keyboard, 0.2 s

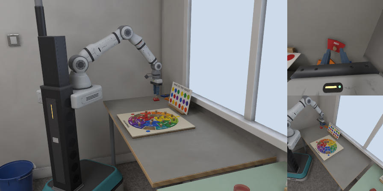R 92 517 1974, -1 100 -1, -49 0 87, 30. Base. Camera 575, -1 26 97, 100 2 0

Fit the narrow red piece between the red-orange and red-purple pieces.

> f5
